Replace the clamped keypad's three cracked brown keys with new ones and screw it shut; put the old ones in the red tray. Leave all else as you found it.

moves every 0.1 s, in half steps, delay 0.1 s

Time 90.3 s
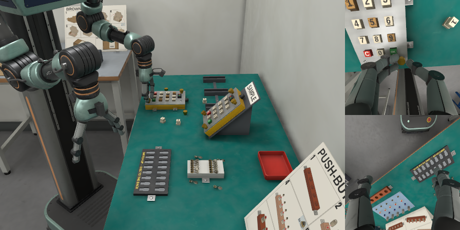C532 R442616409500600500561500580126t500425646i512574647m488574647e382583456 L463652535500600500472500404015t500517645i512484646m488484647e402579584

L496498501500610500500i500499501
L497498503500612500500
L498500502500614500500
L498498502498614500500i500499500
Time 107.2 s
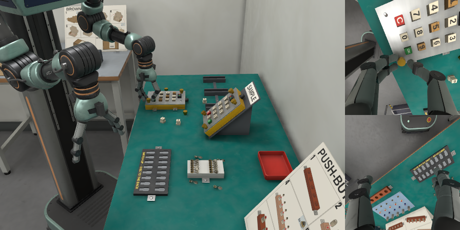C532 R442616409500600500561500580126t500425646i512574647m488574647e382583456 L464653536500600500592500460018t500518645i512483647m488483647e403579584

L498498500500496498500t500494500i500505500m500506500
L498498500500492500500t500494500i500505500m500506500
L498498502500484500500t500499499i500501499m500502499
L498498502500448500500t500496498i500503499m500504498
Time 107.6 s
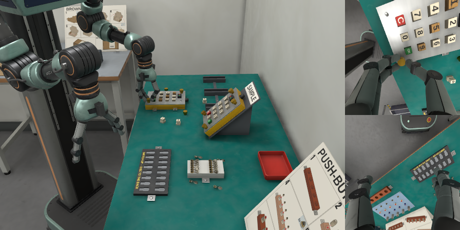C532 R442616409500600500561500580126t500425646i512574647m488574647e382583456 L464653536500600500593500463010t500514646i512487647m488488648e403579584

L498498502500410500500t500493496i500505497m500506496
L498498502498392500500t500490496i500506498m500508497
L498498502498384500500t500491496
L497498503500384500500
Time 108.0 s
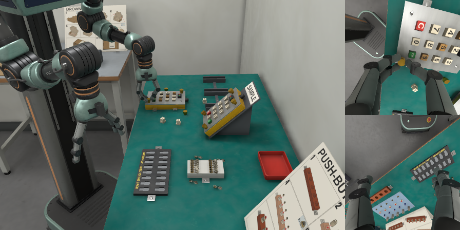C532 R442616409500600500561500580126t500425646i512574647m488574647e382583456 L464653536500600500598500520008t500514645i512489646m488488647e403579585

L497498503500384500500
L497498503500384500500
L496498501500382500500
L496498501500384500500
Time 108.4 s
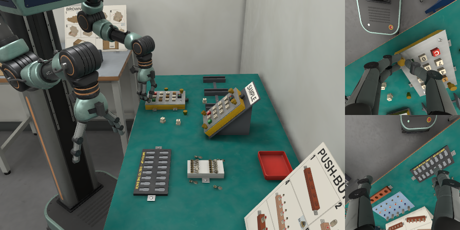C532 R442616409500600500561500580126t500425646i512574647m488574647e382583456 L464653536500600500547500588008t500513645i512489646m488488647e403579585

L496498501500382500500
L496498499500386500500
L496498499500384500500
L496498499500386500500
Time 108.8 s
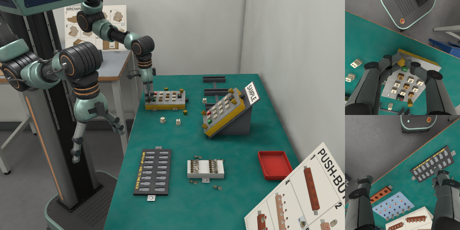C532 R442616409500600500561500580126t500425646i512574647m488574647e382583456 L463653536500600500454500589008t500513645i512489646m488488647e402578585

L496498499500380500500
L498498498500380500500
L498498498500382498500
L498498498500384498500
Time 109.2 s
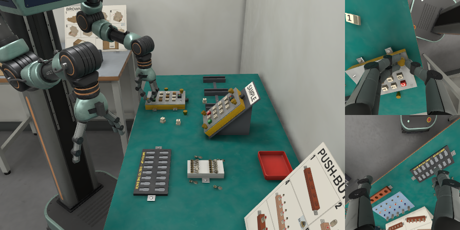C532 R442616409500600500561500580126t500425646i512574647m488574647e382583456 L463653536500600500405500531008t500513645i512489646m488488647e402579584

L498498498500384500500
L500498498498384500500
L500498498500384500500
L500498498500382500500
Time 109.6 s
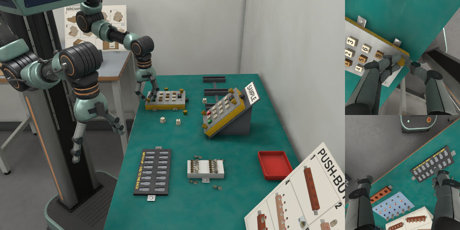C532 R442616409500600500561500580126t500425646i512574647m488574647e382583456 L463653536500600500415500448008t500513645i512489646m488488647e402579584

L500498498500384500500
L502498500500382498500
L502498500500384498500
L500498500500386500500
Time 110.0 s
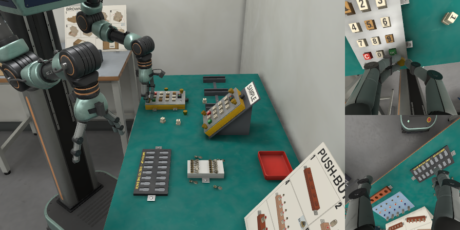C532 R442616409500600500561500580126t500425646i512574647m488574647e382583456 L463653535500600500485500401008t500513645i512489646m488488647e402579584

L500498502498392500500
L500498502500428500500
L500498500500470500500
L498498500
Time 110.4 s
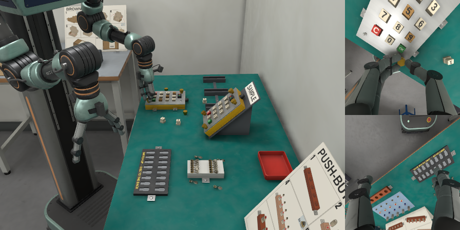C532 R442616409500600500561500580126t500425646i512574647m488574647e382583456 L464653536500600500555500417008t500513645i512489646m488488647e403579584

hold
Lt500493497
Lt500497499i500502499m500503499
L498498500500504498500t500501500i500499500m500499500
L498496500500538498500t500502500i500498500m500498500
